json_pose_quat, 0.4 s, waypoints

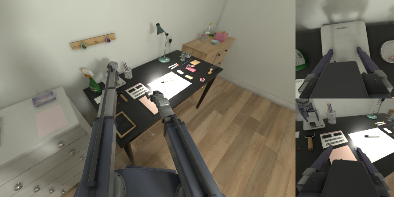R 639 27 134, 84 28 -47, 32 -95 0, 80. L 893 429 37, 34 34 -88, 70 -71 0, 80. Camera 41 8 708, 68 6 -73, 9 -100 0
{"right": {"position": [0.639, 0.027, 0.134], "rotation": [0.083, -0.846, -0.139, -0.508], "gripper": 0.080}, "left": {"position": [0.893, 0.429, 0.037], "rotation": [0.094, -0.896, -0.368, -0.230], "gripper": 0.080}}

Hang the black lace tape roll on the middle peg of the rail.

{"left": {"position": [0.846, 0.392, 0.036], "rotation": [0.092, -0.895, -0.373, -0.226]}}
